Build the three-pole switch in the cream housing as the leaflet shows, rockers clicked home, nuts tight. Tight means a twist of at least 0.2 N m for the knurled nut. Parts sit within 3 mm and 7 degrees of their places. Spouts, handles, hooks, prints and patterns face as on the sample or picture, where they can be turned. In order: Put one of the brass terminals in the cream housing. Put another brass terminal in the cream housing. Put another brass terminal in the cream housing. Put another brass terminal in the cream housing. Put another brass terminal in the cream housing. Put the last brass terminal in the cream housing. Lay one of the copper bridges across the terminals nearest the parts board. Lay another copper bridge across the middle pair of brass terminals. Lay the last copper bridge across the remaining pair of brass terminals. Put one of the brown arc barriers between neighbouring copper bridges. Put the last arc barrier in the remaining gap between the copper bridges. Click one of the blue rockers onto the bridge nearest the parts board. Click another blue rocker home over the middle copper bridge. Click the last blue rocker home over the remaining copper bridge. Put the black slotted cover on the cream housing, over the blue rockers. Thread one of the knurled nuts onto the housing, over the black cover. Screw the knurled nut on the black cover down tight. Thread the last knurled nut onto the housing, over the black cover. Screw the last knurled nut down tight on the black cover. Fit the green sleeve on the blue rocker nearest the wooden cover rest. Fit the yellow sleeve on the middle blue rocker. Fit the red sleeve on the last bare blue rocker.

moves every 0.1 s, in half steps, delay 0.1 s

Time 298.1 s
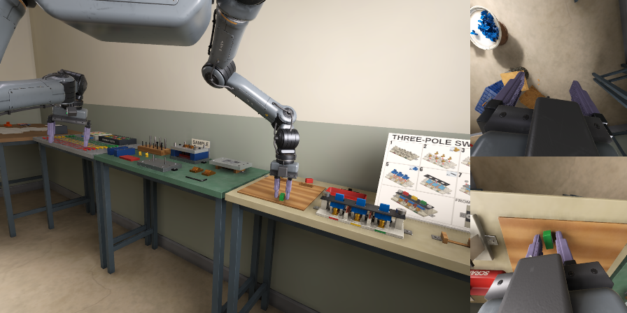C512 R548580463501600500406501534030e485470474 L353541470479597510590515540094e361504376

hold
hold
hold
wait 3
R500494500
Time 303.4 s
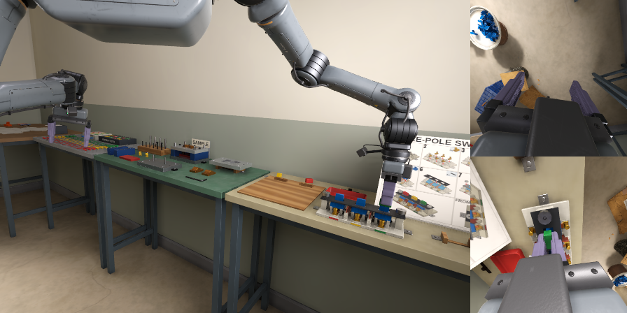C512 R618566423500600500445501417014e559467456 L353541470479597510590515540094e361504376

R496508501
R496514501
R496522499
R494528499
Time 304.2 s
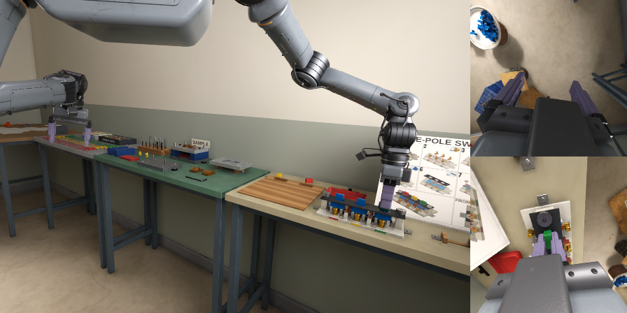C512 R617568423500600500445500417014e559469455 L353541470479597510590515540094e361504376

hold
R494518499
R494514499
R494508499
R494504499500500502510
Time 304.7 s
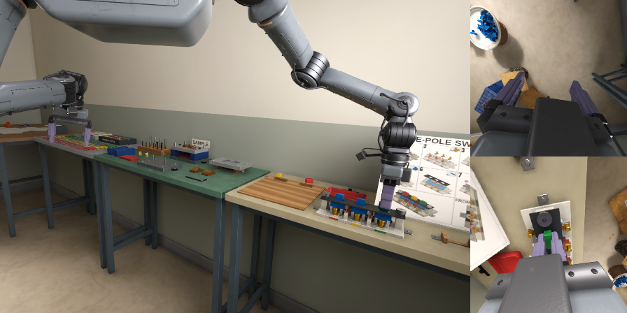C512 R617568423501600500445501417014e559469455 L353541470479597510590515540094e361504376

R494502499
hold
hold
hold
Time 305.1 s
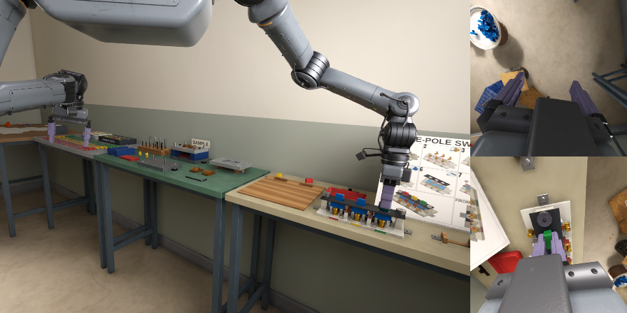C512 R617568423500600501445501417014e559469455 L353541470479597510590515540094e361504376

hold
hold
hold
R502498500
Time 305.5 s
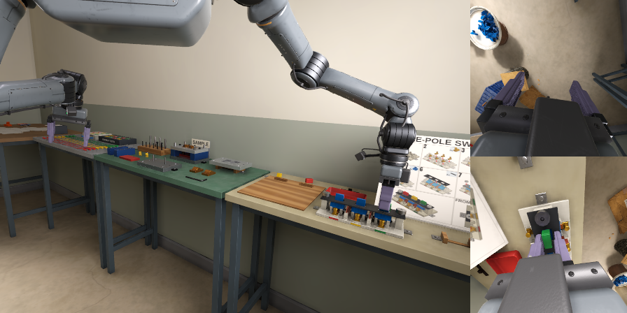C512 R616569422500600500445500417024e559469455 L352541470479597510590515540094e361504376

R500492500
R500482502500500500506
R499470506500498500500
R494464511500494500500
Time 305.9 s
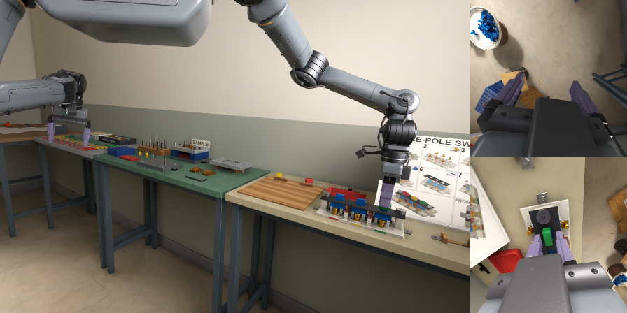C512 R617566423500600500445500417030e559468456 L353541470479597510590515540094e361504376

R481474533502484498500
R467490560502472498500
R458500580502466498500
R454500589504464497500e435492549
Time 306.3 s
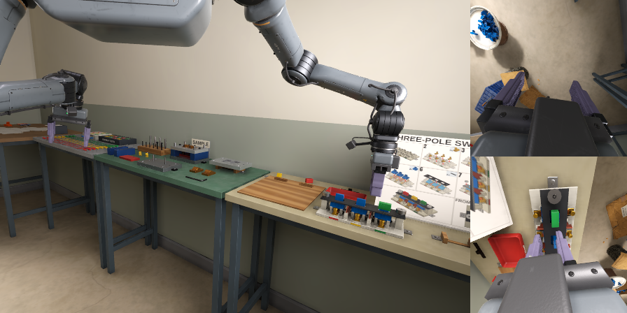C512 R611561432501600501459502409030e552466463 L353541470479597510590515540094e361504376

R452500593504462497500e433488547
R451500595502462498500
R450502593501462496500
R450502593503462495500
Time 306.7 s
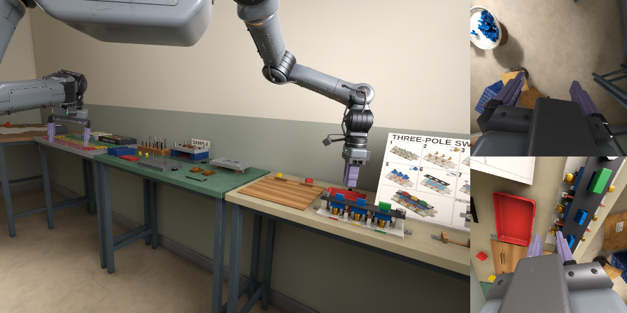C512 R601561453502600504487504401030e537465473 L353541470479597510590515540094e361504376

R450500593503464495500
R453500595501464496500
R450500593501462496500
R450500593501462496500e442488516
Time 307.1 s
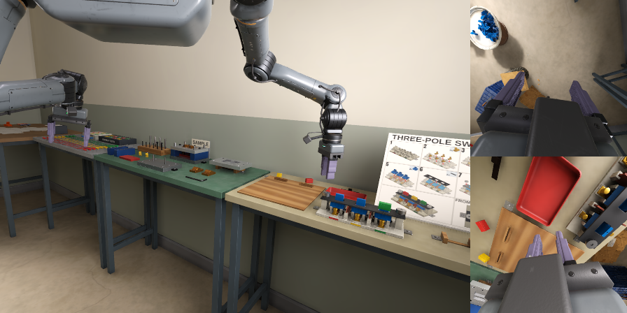C512 R590561474504600507516506402030e521463479 L353541470479597510590515540094e361504376

R452500593501464494500e445486513
R452500593501462494500e449490508
R450502593501462494500
R452502593501464494500
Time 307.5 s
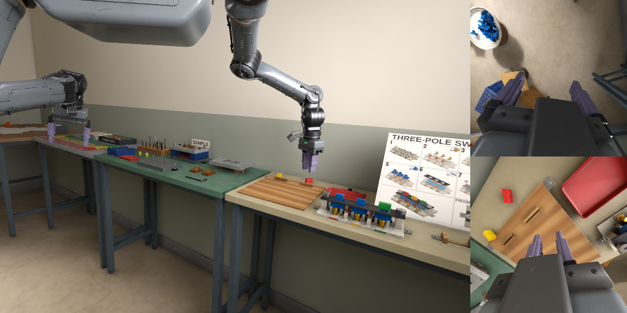C512 R578561495506599509545505411030e509461482 L353541470479597510590515540094e361504376

R450502593501464494500
R452506593501462494500
R452522593501462494500
R452536591501464494500e503510495
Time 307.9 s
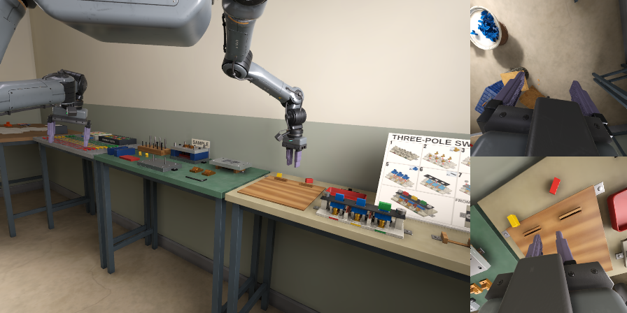C512 R567562517508599512569503427030e501461482 L353541470479597510590515540094e361504376

R455540584501464494500
R462536575501468494500
R475524549501478494500
R488512524502488498500
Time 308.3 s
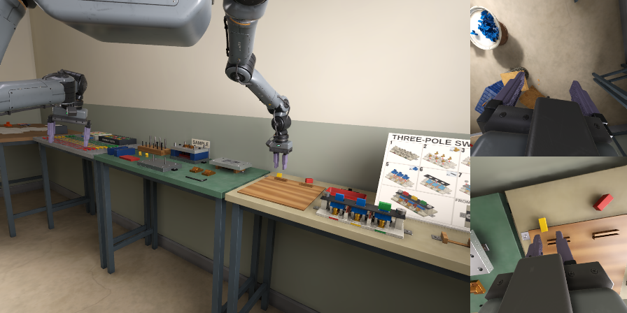C512 R558570534510599514585499447030e504464480 L353541470479597510590515540094e361504376

R495506509
R500504502
R500504500500500500500
hold
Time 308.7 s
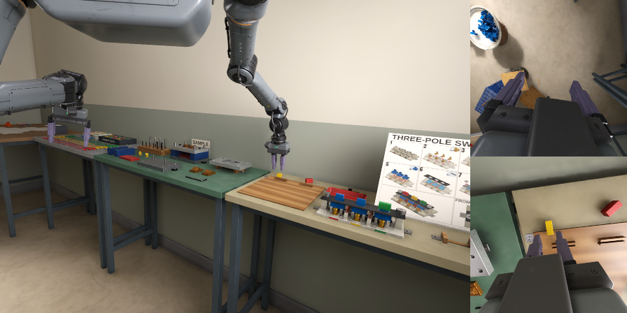C512 R557572536510598515587499450030e506465480 L353541470479597510590515540094e361504376

hold
hold
R500500500
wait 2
R505502505500502498500
R509508509500506498500
R511520506
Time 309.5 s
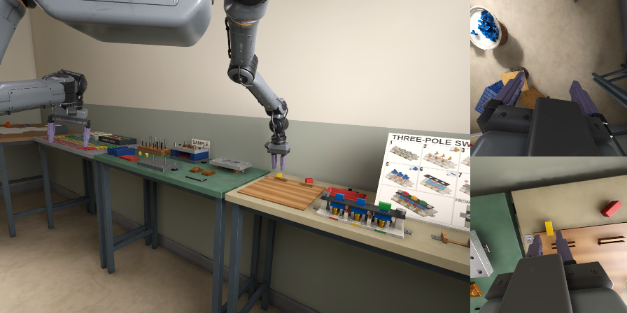C512 R557572537511598515586498449030e507466480 L353541470479597510590515540094e361504376

R509528505502502500500
R505532505
R501532506500500500500
R505522503
